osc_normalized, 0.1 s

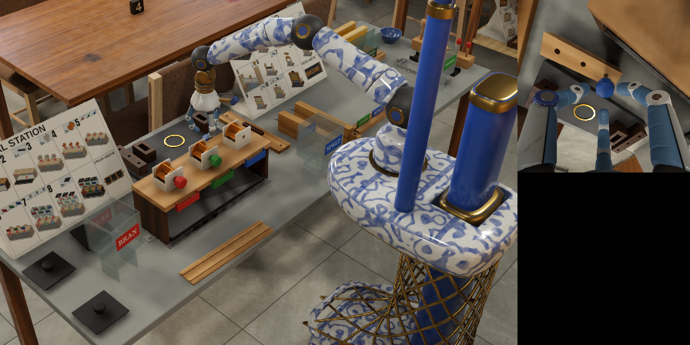R 643 173 124, 1 -1 -100, -10 100 -1, 45, tips 0 -31 147, 26 15 147, -27 15 147. Base. Camera -670 1358 1342, 53 -58 -62, -73 -68 1

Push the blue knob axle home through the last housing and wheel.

[-0.003, 0.002, -0.049, 0.000, 0.000, 0.000, 0.37, 0.000, 0.000, 0.000, 0.000, 0.000, 0.000, 0.000, 0.000, 0.000, 0.000, 0.000, 0.000]
